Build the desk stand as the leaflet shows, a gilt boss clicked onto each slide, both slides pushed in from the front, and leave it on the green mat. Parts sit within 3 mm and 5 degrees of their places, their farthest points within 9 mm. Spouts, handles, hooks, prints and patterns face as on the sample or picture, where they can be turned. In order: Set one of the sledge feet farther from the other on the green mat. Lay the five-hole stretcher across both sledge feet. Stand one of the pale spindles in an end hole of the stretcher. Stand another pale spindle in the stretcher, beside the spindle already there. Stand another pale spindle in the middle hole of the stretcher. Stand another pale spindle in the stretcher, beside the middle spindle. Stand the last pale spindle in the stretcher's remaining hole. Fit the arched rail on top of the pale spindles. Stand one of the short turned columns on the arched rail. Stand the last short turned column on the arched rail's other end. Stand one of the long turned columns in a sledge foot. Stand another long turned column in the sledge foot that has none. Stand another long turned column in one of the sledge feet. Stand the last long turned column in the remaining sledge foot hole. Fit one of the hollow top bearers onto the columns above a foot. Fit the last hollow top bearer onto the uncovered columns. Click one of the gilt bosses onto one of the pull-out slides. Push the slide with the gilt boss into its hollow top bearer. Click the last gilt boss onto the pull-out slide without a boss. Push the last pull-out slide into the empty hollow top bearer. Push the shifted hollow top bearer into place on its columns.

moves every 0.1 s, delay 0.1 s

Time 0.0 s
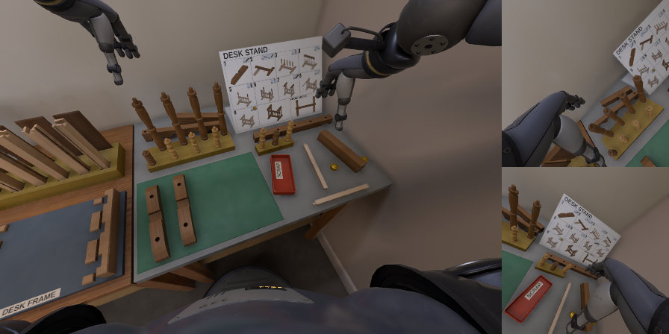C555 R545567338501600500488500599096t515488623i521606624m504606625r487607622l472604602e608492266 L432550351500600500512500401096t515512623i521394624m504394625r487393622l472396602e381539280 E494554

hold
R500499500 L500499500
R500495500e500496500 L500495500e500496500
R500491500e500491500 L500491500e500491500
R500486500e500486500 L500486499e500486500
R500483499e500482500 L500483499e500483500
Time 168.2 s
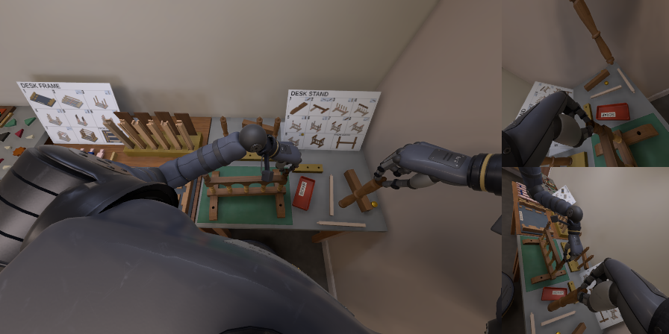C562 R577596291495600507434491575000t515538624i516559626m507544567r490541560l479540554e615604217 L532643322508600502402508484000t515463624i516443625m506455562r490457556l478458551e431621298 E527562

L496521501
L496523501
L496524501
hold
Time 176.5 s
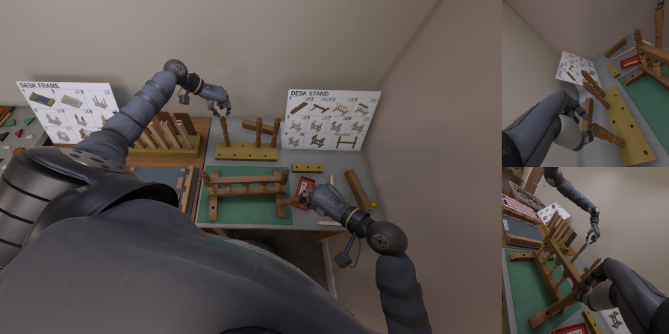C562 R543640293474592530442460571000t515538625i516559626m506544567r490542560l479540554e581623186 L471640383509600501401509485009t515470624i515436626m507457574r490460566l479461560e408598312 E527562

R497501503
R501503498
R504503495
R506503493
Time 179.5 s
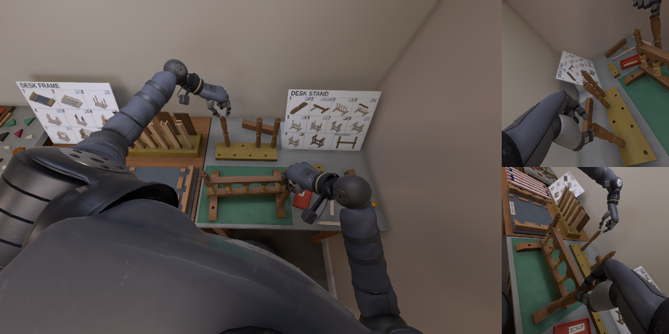C562 R533640304495600506437492578000t515538624i516559625m506544567r490542560l478540554e573629217 L471640383509600501401509485009t515470624i515436626m507457574r490460566l479461560e409598312 E527562

R502507499l501501498
R502511498t502508498m500501498r500501498e497501490
R503515497l500500499
R503517498
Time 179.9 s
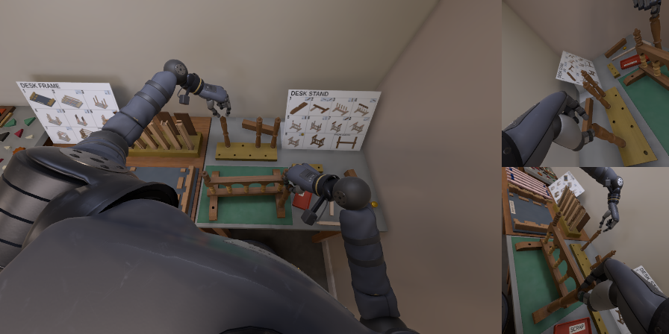C562 R533642304495600507437491578000t515539624i516559626m506545564r490543557l479542552e573630216 L471640384509600501401509485009t515470624i515436626m507457574r490460566l479461560e409598312 E527562

R503517498
R504521498t501507498m500500499r500500499l500500499
R504523498
R504524499
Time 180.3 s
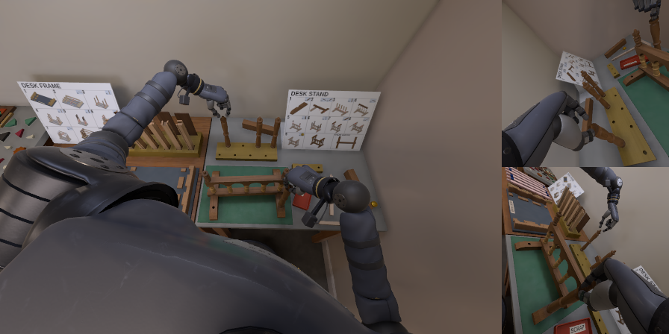C562 R534643305494599509438489577000t515541623i515561626m506545563r490543556l478541551e573630215 L471640384509600502401509485009t515470624i515436626m507457574r490460566l479461560e409598313 E527562

hold
hold
R504524499
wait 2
R503521499 L501501504
R503518500 L502502505
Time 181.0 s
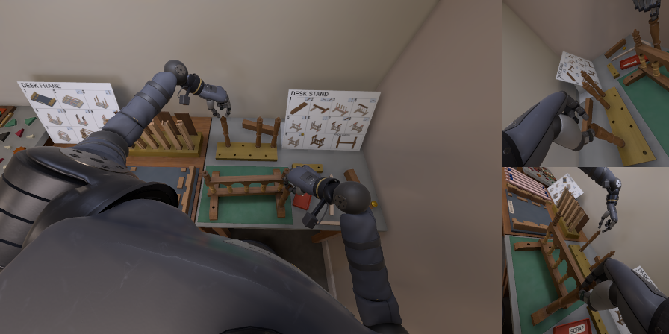C562 R534643305493599510438488577000t514542623i515562626m506545563r490543556l478541551e573630214 L471640384509600502401509485009t515470624i515436626m507457574r490460566l479461560e409598313 E527562

R502512501 L502502505500499500500
R501506501t501504499i501491498 L502502504
R500502501t500502499i500497499
R499499501t500500499i500502500 L500500502
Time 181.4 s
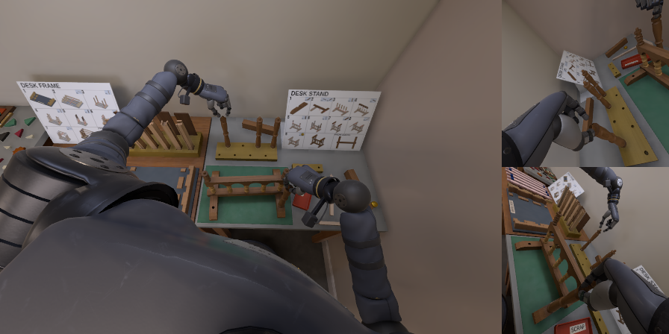C562 R534643304494600508438490578000t515541624i515561626m506545563r490543556l478541551e573629214 L471640384509600502402509485009t515470624i515436626m507457574r490460566l479461560e409598312 E527562

R500498501t500499500i500503500
Rt500498500i499504500
R500499500t500496500i499505500
R500499500t500492500i500502500m500499505r500500503l501499504
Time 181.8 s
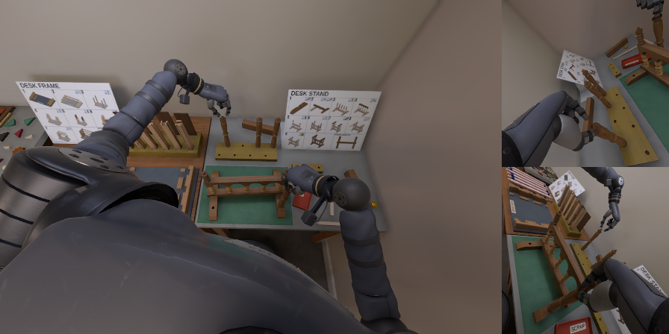C562 R533642304495600506437492578000t515539624i515564626m506545563r490543556l478541551e573629215 L471640384509600502402509485009t515470624i515436626m507457574r490460566l479461560e409598312 E527562

R500495500t500492501i500499500m500499504r500499504l500499503
R500488500m500499507r500498507l501498506
R500478499t500497500m500500504r500499504l500499503
R500470499t501498500m500501504r500500503l500500503e515495518
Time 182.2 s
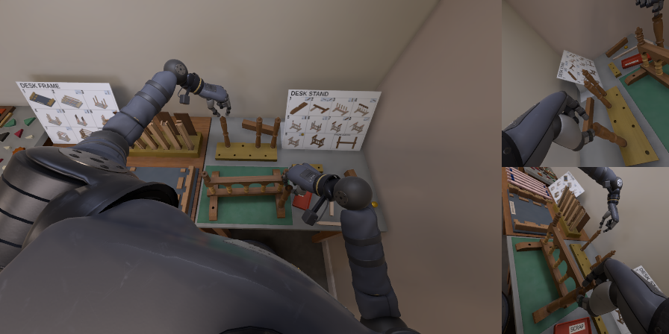C562 R533640304495600507438492578008t514531624i515566626m506544567r490541560l478540555e573629216 L471640384509600502402509485009t515470624i515436626m507457574r490460566l479461560e409598312 E527562

R500473500m500500502r500500502l500500502e516494519
R501481500m500500502
R500490500m500500502r500500502
Rm500500502r500500502l501500501
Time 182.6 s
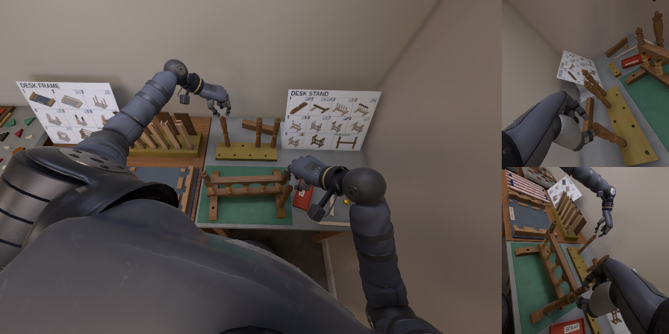C562 R533629304495600507438491578010t515530624i515565626m506544571r490541564l478539558e577627223 L471640384509600502402509485009t515470624i515436626m507457574r490460566l479461560e409598312 E527562

Rm500500502
Rr500499501
hold
L500502499
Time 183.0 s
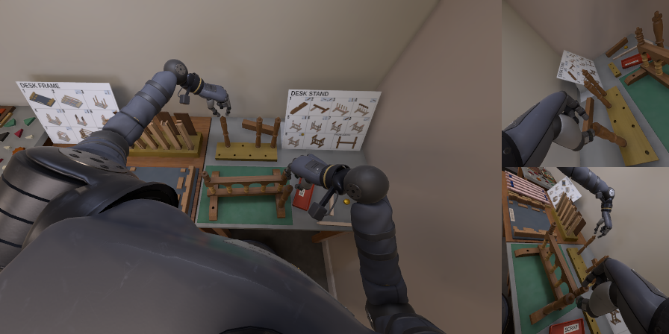C562 R533628304495600507438491578010t515529624i515565626m506544574r490540566l479539559e577627224 L471640384509600502402509485009t515470624i515436626m507457574r490460566l479461560e409598312 E527562

L499505499499500501500
L499508498
L499510498
L499509499
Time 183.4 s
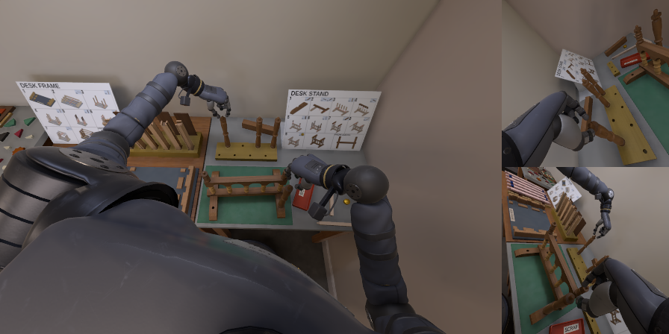C562 R533628304495600507438491578010t515529624i515565626m506544574r490540566l479539559e577627224 L470643384508600501402508484009t515470624i515436626m507457574r490460566l479461560e409599312 E527562

L500506500
hold
hold
R500500499 Lt500497500i500505500
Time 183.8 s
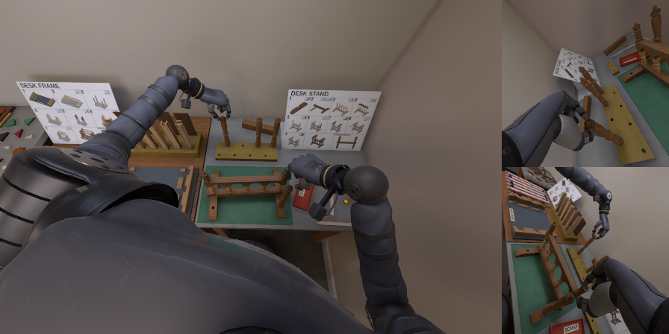C562 R533628304495600507438491578010t515529624i515565626m506544574r490540566l479539559e577627224 L470645384508600501402508484009t515470624i515436626m507457574r490460566l479461560e409599311 E527562

Lt500496500
Li501506500
Lt500502501i501506500
Lt500502500i501507500
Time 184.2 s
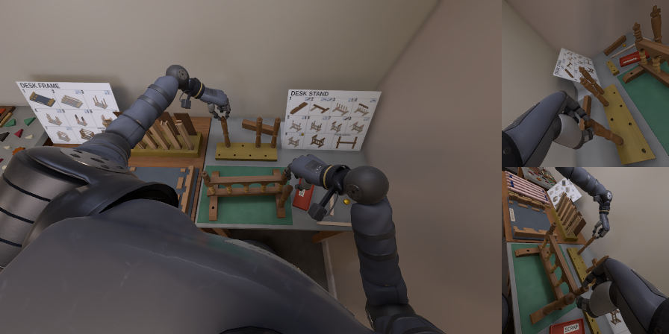C562 R533628304495600507438491578010t515529624i515565626m506544574r490540566l479539559e577627224 L470645384508600501402508484005t515468624i516440626m507456574r490460566l479461560e409599312 E527562

Lt500497499i500503499
Lt501490497i501505497m500500498r500499498l500500498
Li501507497m500500497r500500497
Lt501491498i502509497m500500497r500500497l501500497
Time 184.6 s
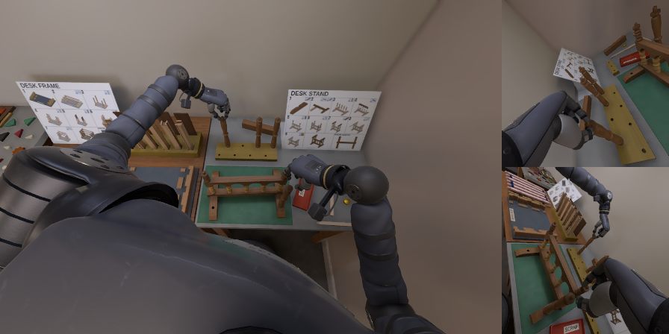C562 R533628304495600507438491578010t515529624i515565626m506544574r490540566l479539559e577627224 L470645384508600501402508484002t515466624i516443625m507456573r490460565l479461559e409599312 E527562

Lm500500497r500500497
Li501509497m500500497r500500497l501499498
Lm500500497r500500497l500500498
Lm500500497r500500497l500500498
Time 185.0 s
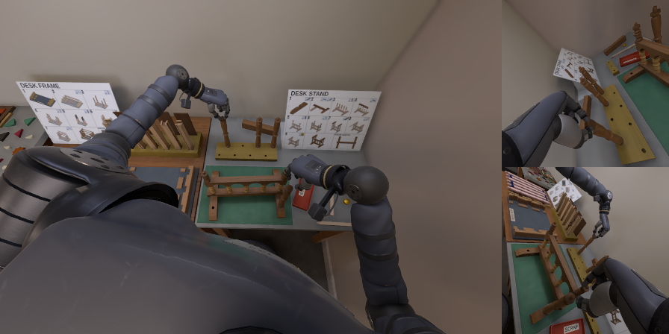C562 R533628304495600507438491578010t515529624i515565626m506544574r490540566l479539559e577627224 L470645384508600501402508484001t515465624i516444625m507456569r490460561l479460556e409599312 E527562

hold
L500499500m500500497r500499497l500499498
L499496500
L498490499m500500497l500499498
L497483498500500499500m500499498r499499499l500499498
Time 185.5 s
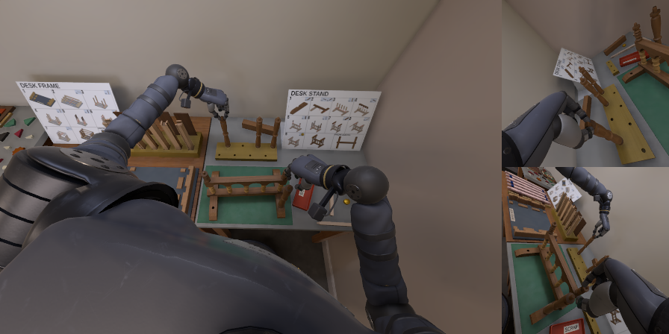C562 R533628303495600507438491578010t515529624i515565626m506544574r490540566l479539559e577627223 L470644384508600501402508484001t515466624i516444625m507456565r491459558l479459553e409599311 E527562

L493474494500499498500
L489466490500499497500
L487459484499500496500m500500499r500499499
L487456479499500496500
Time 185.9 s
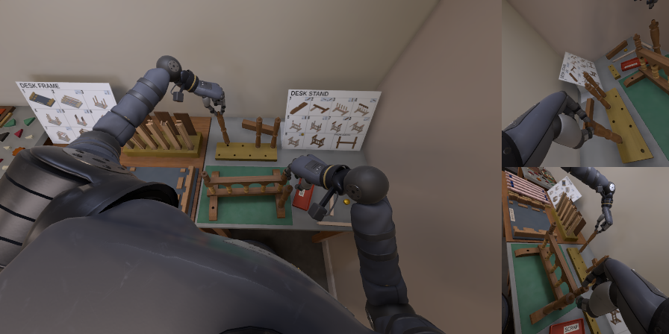C562 R533628303494600507438491578010t515529624i515565626m506544574r490540566l479539559e577627223 L467634381510599501402510484001t515466624i516444625m507455563r490458557l478459551e404596310 E527562

L490455474499500496500
L493456470499501495500
L496457467499503495500
L498459464500504496500
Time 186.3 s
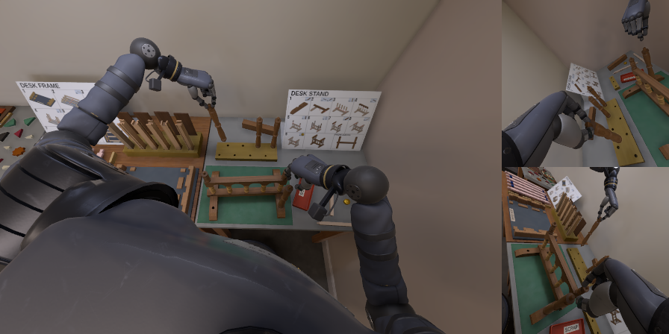C562 R533628303494600507438491578010t515529624i515565626m506544574r490540566l479539559e577627223 L463615371517599500403516484001t515466624i516444625m507455563r490458556l478458551e393588303 E527562

L501462461500505496500
R500500500 L502466458499506496500
L502470456499507495500
L502475453499508495500
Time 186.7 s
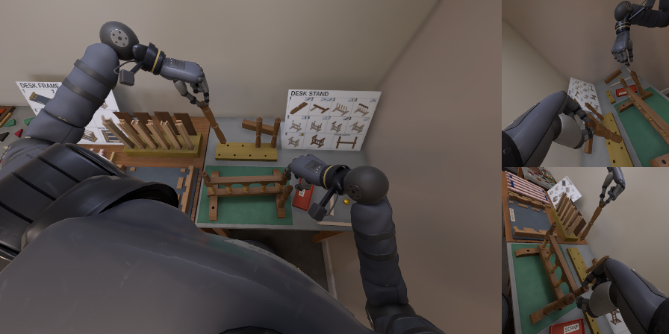C562 R533628304494600507438491578010t515529624i515565626m506544574r490540566l479539559e577627224 L463599354522597499403522491001t515466624i516444625m507455563r490458556l478458551e387586296 E527562

L501483451499510495500
L499492450499512495500
L496505452499514495500
L494517455500515495500
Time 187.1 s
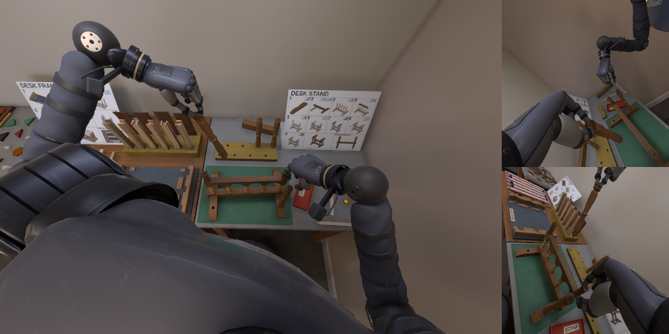C562 R533628304494600507438491578010t515529624i515565626m506544574r490540566l479539559e577627224 L464591334529596496404529504001t515466624i516444625m507455563r490458556l478458551e387593287 E527562

L491528462500515495500
L488537468499515496500
L485544476499515497500e506513466
L483548482499513497500e496499470
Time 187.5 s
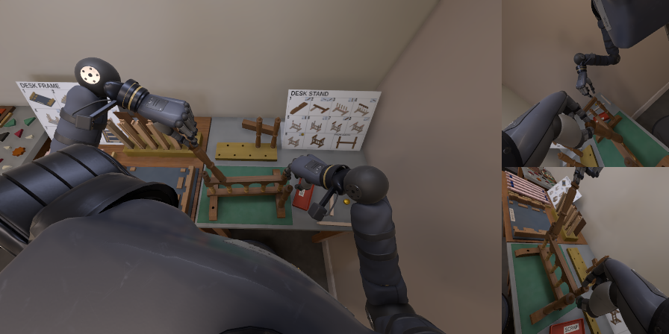C562 R533628304495600507438491578010t515529624i515565626m506544574r490540566l479539559e577627224 L460601317533594489409535524001t515466624i516444625m507455563r490458556l478458551e391603272 E527562

L482550487499512497500e492493477
L482550491499511498500e489487486
L484547494500510499500e493490494
L486542496500508499500e497496498
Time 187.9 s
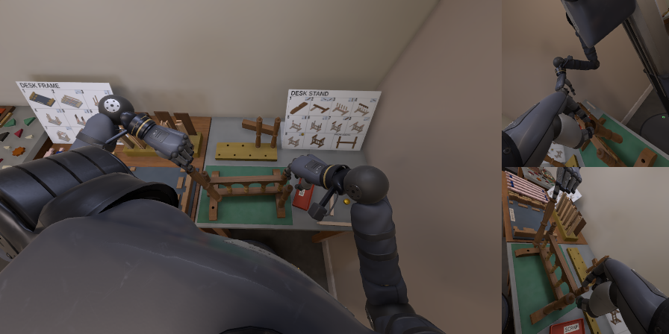C562 R533628304494600507438491578010t515529624i515565626m506544574r490540566l479539559e577627224 L453622310535592482417539539001t515466624i516444625m507455563r490458556l478458551e389602261 E527562

L490532498500506499500e496496502
L493523499500504500500e493491505
L496513500e494492504
L498506500
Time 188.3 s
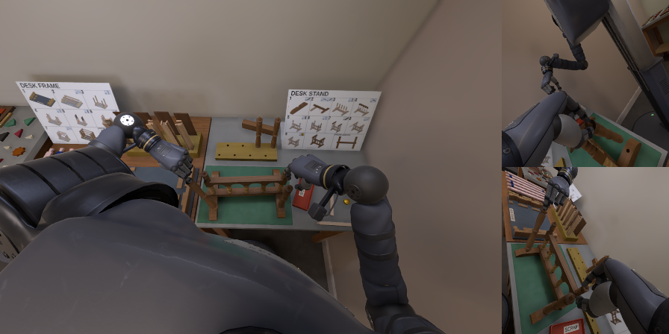C562 R533628304495600507438491578010t515529624i515565626m506544574r490540566l479539559e577627223 L448638309534591478422540547001t515466624i516444625m507455563r490458556l478458551e386598262 E527562

hold
hold
hold
hold
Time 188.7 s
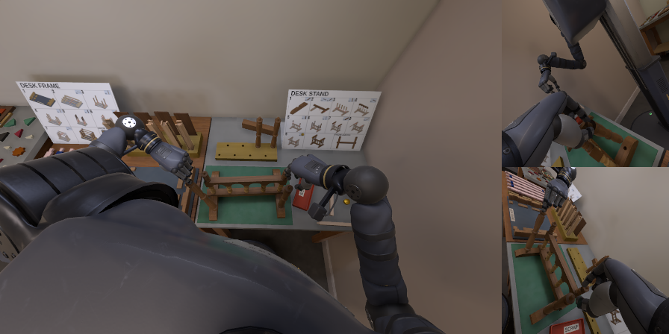C562 R533628304495600507438491578010t515529624i515565626m506544574r490540566l479539559e577627224 L448638309534592478422540547001t515466624i516444625m507455563r490458556l478458551e386598262 E527562

hold
hold
L499501501
L498503502
